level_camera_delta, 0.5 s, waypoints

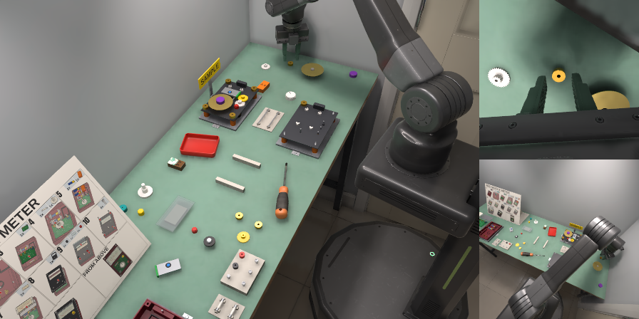R 144 909 1351, 0 100 0, 100 0 8, 33. Base. Camera 947, -4 73 68, 100 5 0

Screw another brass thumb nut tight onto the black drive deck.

R500522500500500500500 B500500500
